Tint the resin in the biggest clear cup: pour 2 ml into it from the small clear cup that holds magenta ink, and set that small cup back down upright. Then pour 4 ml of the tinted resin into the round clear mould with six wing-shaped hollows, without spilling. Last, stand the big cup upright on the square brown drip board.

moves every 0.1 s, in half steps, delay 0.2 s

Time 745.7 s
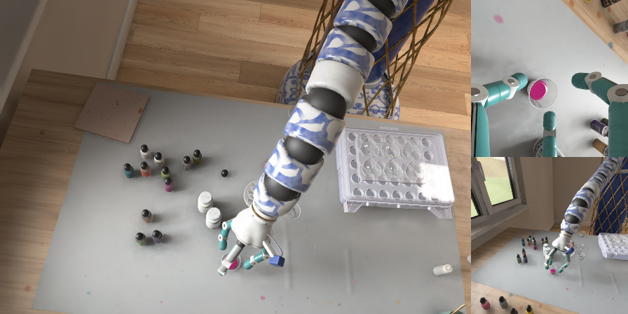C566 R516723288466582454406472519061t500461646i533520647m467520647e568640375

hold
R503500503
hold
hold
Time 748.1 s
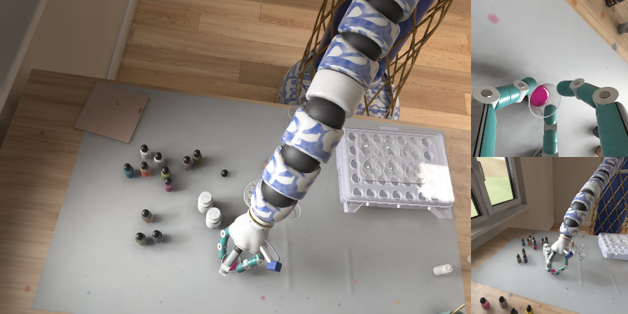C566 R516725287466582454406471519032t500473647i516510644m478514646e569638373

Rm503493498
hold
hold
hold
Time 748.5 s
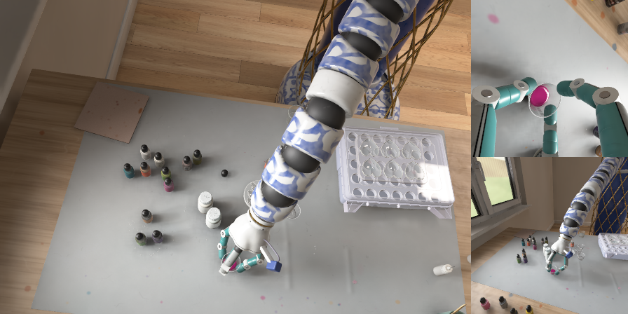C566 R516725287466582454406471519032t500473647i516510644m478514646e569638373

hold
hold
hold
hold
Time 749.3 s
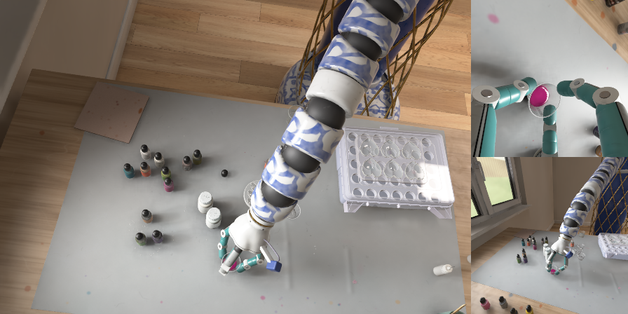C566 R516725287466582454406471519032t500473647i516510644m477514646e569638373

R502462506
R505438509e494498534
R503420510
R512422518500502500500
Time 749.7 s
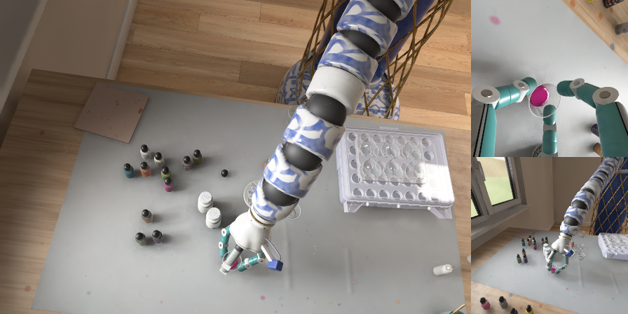C566 R516721288466582454406471519032t500473647i516510644m477514646e568639377

R517434530500504500500
R523448538500506500500
R527460548500506500500
R532468554498508501500
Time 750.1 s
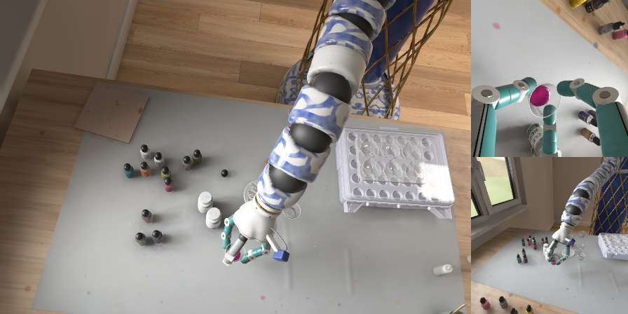C566 R518710292465582455406471521032t500473647i516510644m477514646e565639386

R536482569500512500500
R540490576499514498500
R547500591500518497500
R552500600499520498500
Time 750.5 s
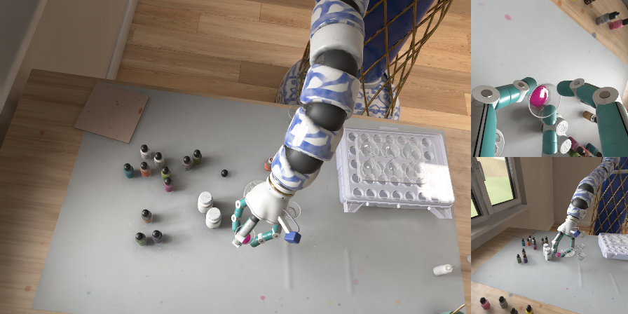C566 R523706302462582457408471526032t500473647i516510644m477514646e560642398

R557500609500524500500
R556500615500528500500
R557498616502530499500e502514571
R556500617500532497500e506514570
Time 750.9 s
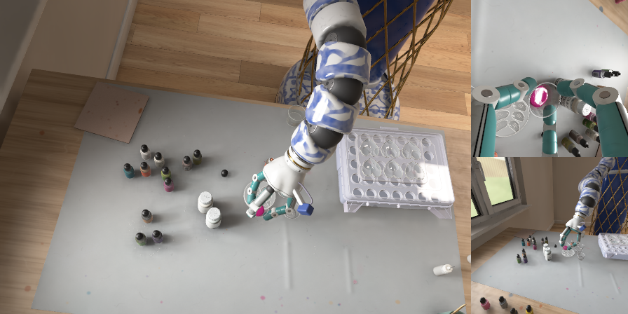C566 R531706318457581461412471537032t500473647i516510644m477514646e558645412

R556498615498532491500e505514571
R554496616496532485500
R553496617491530476500
R552494613487528469500
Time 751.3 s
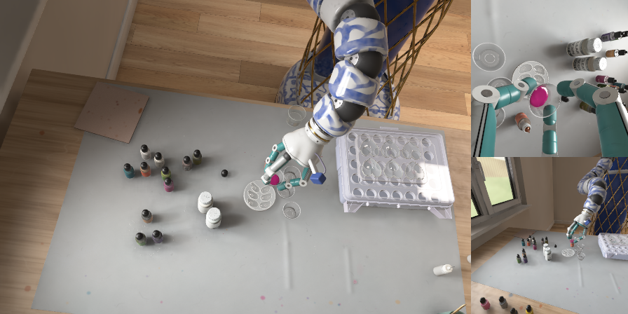C566 R541706340454583468419475553032t500473647i516510644m477514646e559648425

R549494613485526466500e503526614
R548492608482524463500e508526623
R545494608479520463500e516528632
R545500611478518464500e529532645
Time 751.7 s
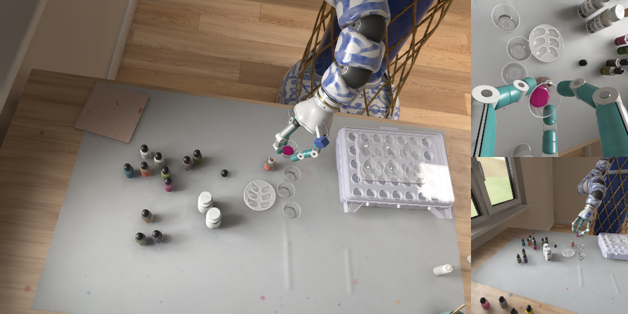C566 R550706358465587466424495565032t500473647i516510644m477514646e559652443

R547508609478514467500e538530650
R546516602479510471500e545528645
R540522589484504477500
R532524570489502483500
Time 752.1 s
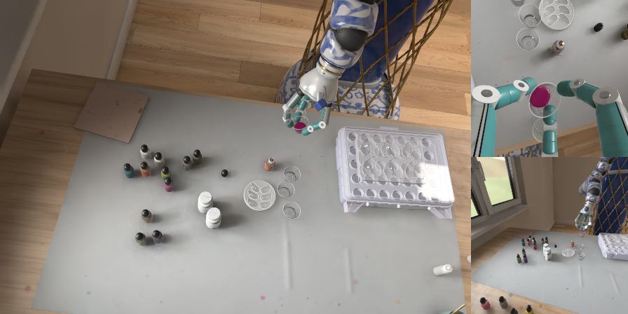C566 R557707373476588459429513569032t500473647i516510644m477514646e565657466

R521520547
R513512525
R506504511497500497500
hold
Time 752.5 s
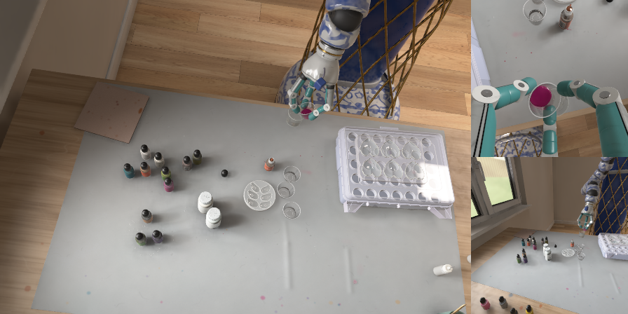C566 R561710382482588455431521569032t500473647i516510644m477514646e570659479

hold
hold
hold
hold
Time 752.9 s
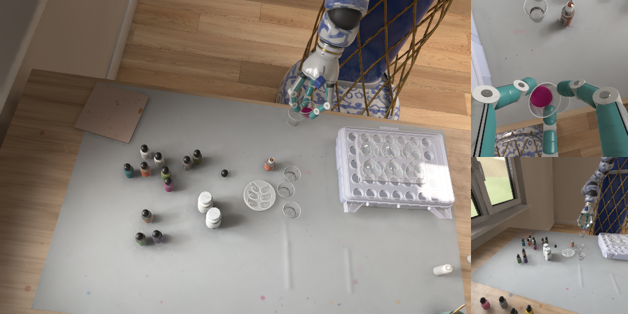C566 R561710382483587455431522569032t500473647i516510644m477514646e570659480

R502500499
R502502499
hold
hold
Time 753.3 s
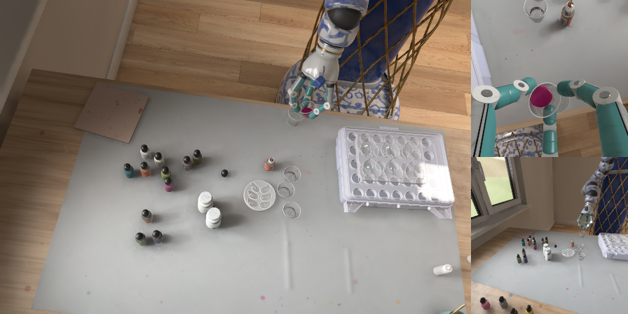C566 R561710382483587455431523569032t500473647i516510644m477514646e570659480

hold
hold
Rt500506498m505495499
hold
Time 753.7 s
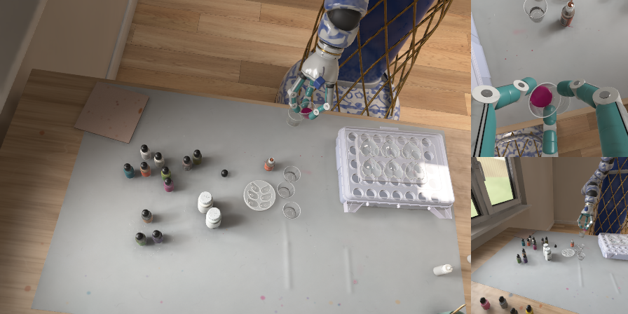C566 R561711382483587454431523569032t500473647i516510644m477514646e570659480

hold
hold
hold
hold
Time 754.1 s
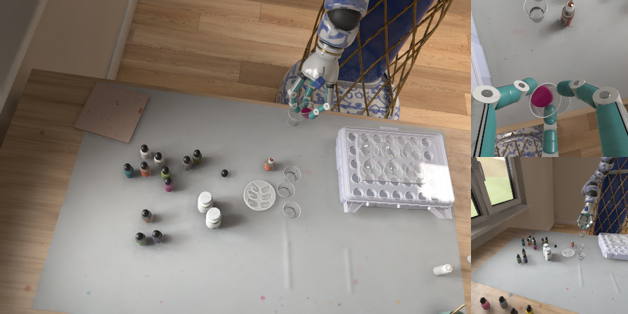C566 R561711382483587454431523569032t500474647i516510644m477515647e570659480

hold
hold
hold
hold
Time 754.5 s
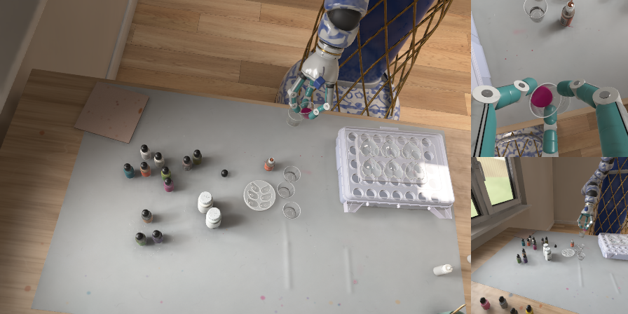C566 R561711382483587454431523569032t500474647i516510644m477515647e570659480

hold
hold
hold
hold
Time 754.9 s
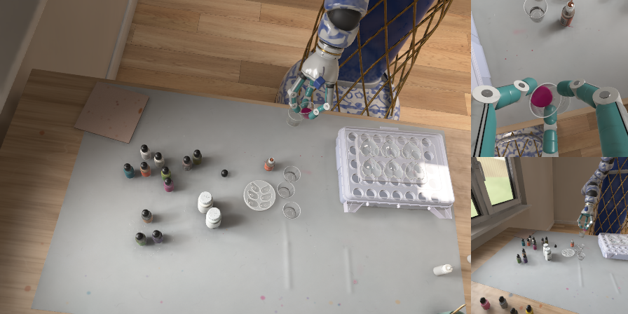C566 R561711382483587455431523569032t500474647i516510644m477515647e570659480

hold
Re487492500
Re477484501
Rm505493497e469478500
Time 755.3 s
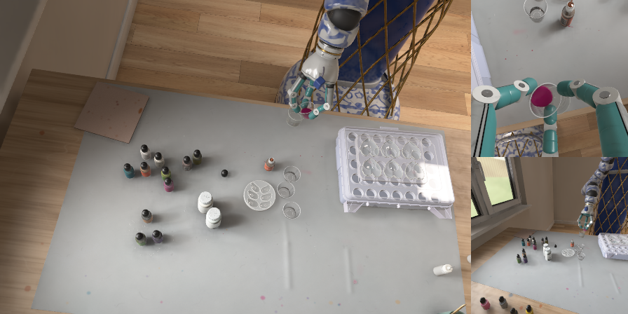C566 R561711382483587454431523569032t500474647i516510644m477515647e570659480

Re466476500
Re467476498
R503500500499500498500
R504502502495500494500
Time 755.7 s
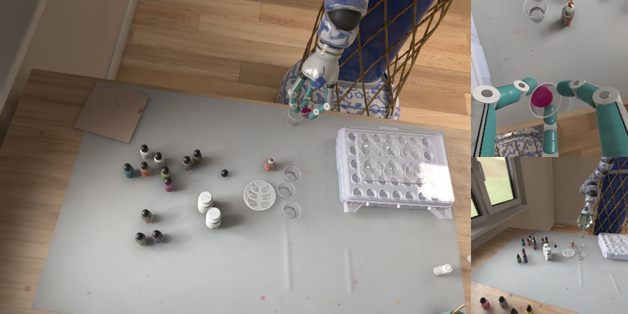C566 R561711382483587455431522569032t500474647i516510644m477514647e565655480

R506508501491500489500e496502524
R505510503487500485500e498506533
R505512503486500483500
R504512505485500482500
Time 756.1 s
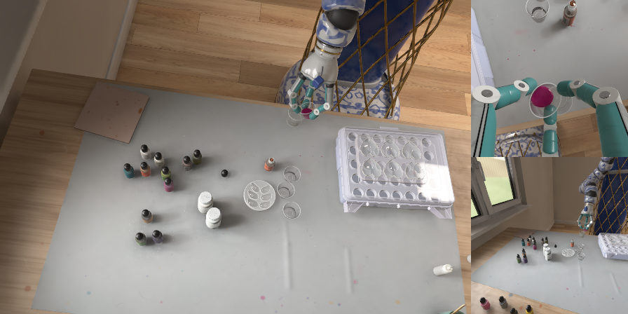C566 R562712382487586451433528568032t500474647i516510644m477514647e564655482

R503510503483500480500e495502541
R501508504485500479500e485496536
R498502504488500482500e481490531
R498500504489500486500
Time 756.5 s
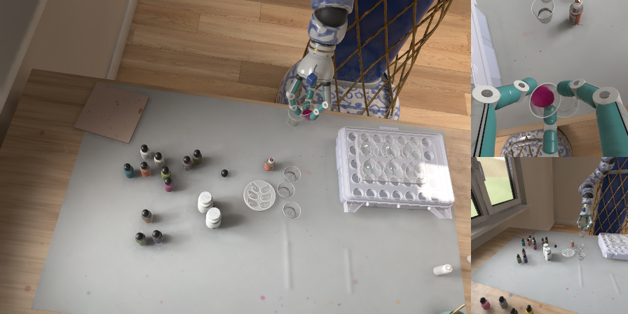C566 R562713382496583444436541565032t500474647i516510644m477514647e563656488

R498496501490500488500
R500498503491500489500
R500498503492500491500e486492514
R500498503492502491500e479484515
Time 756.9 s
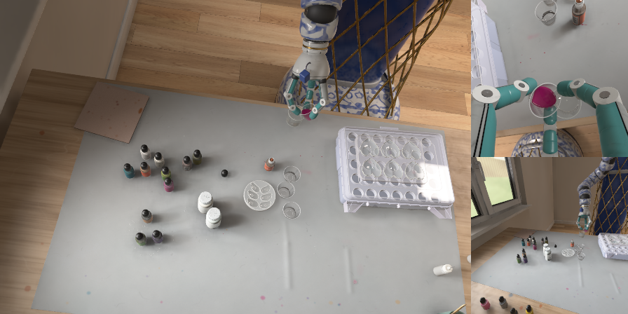C566 R562713383503580440440549563032t500474647i516510644m477514647e561655491

R500500500492500491500
R500500503492500491500
R500498500494500492500
hold
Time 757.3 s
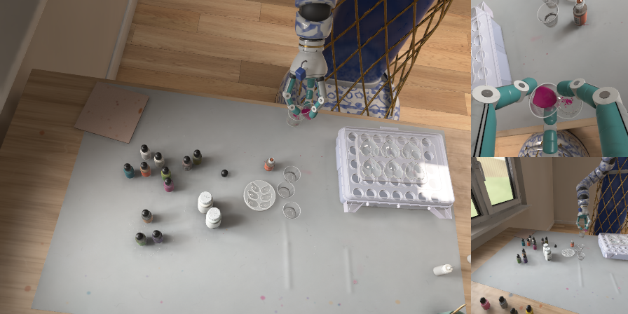C566 R562713383507577436443556561032t500474647i516510644m477514647e558653494

hold
R501500502
hold
hold
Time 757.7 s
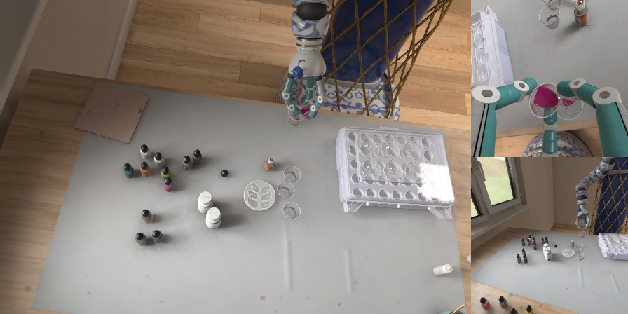C566 R561713383508576435444557560032t500474647i516510644m477514647e558653494

hold
hold
hold
hold
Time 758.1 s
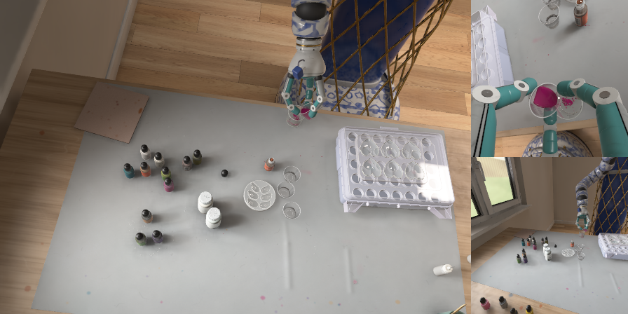C566 R561713383508576435444557560032t500474647i516510644m477514647e558653495

hold
hold
hold
hold
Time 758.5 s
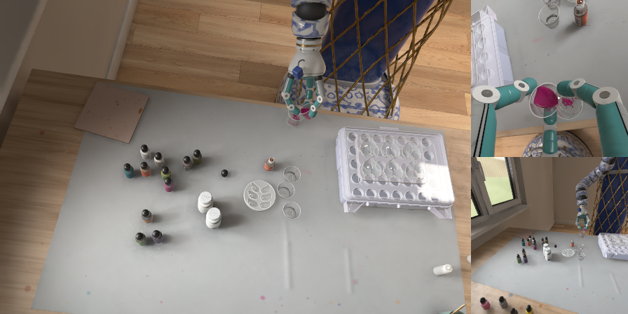C566 R561713383508576435444557560032t500474647i516510644m477514647e558653495

hold
hold
hold
hold
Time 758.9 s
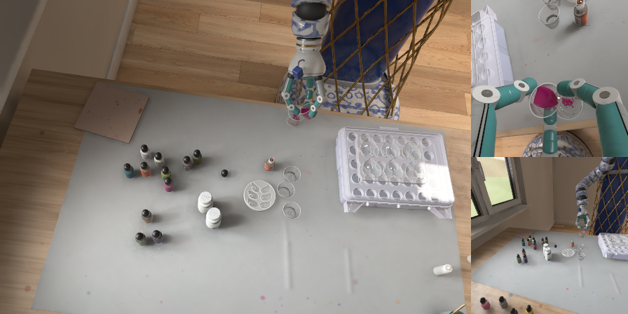C566 R561713383508576435444557560032t500474647i516510644m477514647e558653495

hold
hold
hold
hold
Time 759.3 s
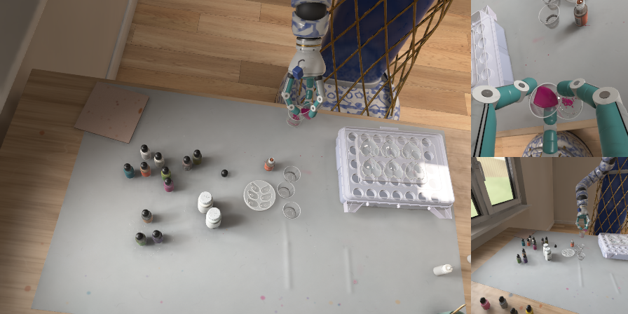C566 R561713383508576435444557560032t500474647i516510644m477514647e558653495

hold
hold
hold
hold
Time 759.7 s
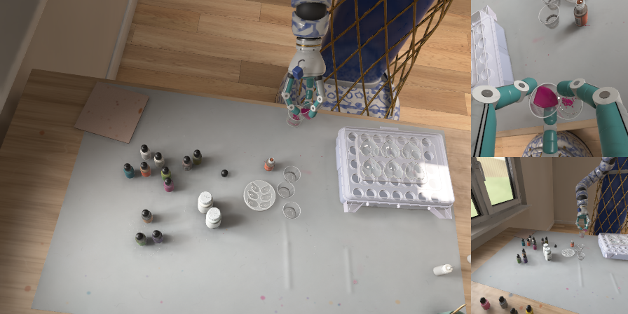C566 R561713383508576435444557560032t500474647i516510644m477514647e558653495

hold
hold
hold
hold
